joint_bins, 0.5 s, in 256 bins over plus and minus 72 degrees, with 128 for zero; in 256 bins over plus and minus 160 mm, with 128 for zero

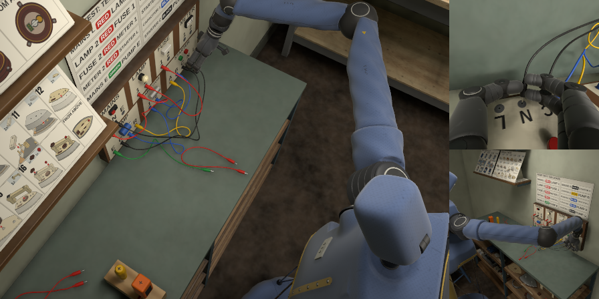R joints 110 72 -122 81 -59 20 21, 796 -688 101, 27 27 -93, 9 95 30, 2, tips 0 -13 159, 15 10 161, -15 12 160. Torso joints 681. Base. Camera 353 367 1489, 12 -47 -87, -92 -37 7

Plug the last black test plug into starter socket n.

127 126 128 125 129 129 128 0 128 128 128 128 128 128 128 128 128 128 128 128 128
